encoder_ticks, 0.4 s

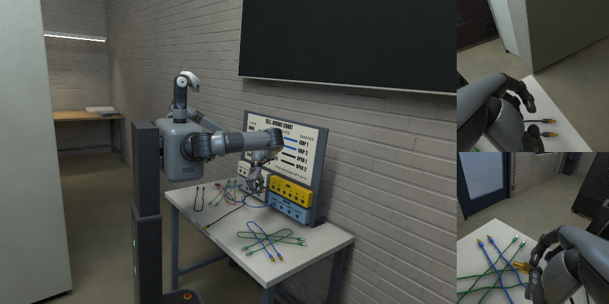R joints 93 37 -104 84 -73 101 47, 445 -120 207, 22 -36 -91, -92 -38 -7, 0, tips 17 38 107, 25 60 109, 6 45 65, -13 43 58. L joints 83 94 -103 111 -91 95 41, 371 415 224, 23 44 -87, 97 -4 24, 8, tips 17 -29 107, 25 -63 108, 6 -44 75, -13 -41 67. Torso joints 745. Base. Camera -328 -1258 807, 43 86 -27, 90 -44 6
3102,2465,865,3007,1219,3200,2582,0,17,38,107,25,60,109,6,45,65,-13,43,58,2993,3120,876,3310,1017,3135,2511,8,17,-29,107,25,-63,108,6,-44,75,-13,-41,67,745,0,0,2048

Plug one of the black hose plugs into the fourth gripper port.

3129,2460,817,3027,1042,3150,2360,0,21,56,97,24,43,98,6,45,64,-14,43,57,2993,3120,876,3310,1017,3135,2511,8,18,-28,108,25,-64,108,6,-43,74,-13,-41,67,745,0,0,2048
